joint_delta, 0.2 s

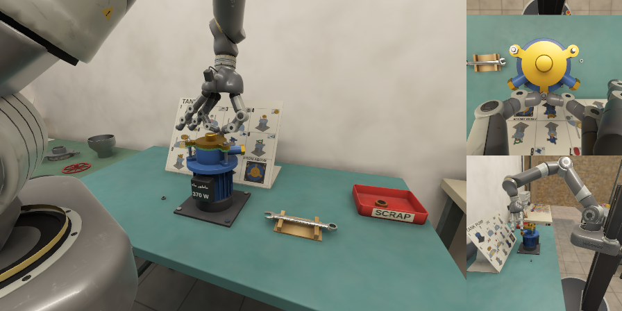R joints 19 40 57 95 -58 95 -92, 521 180 202, -24 -10 -97, -33 94 -1, 7, tips 0 -17 157, 30 119 162, 0 13 159, -30 120 161. Torso joints 731. Camera 104 -285 371, 66 66 -36, 70 -71 -2

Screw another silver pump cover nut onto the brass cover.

R478485463498526488734493t500502499i500494504m500496499r500498502
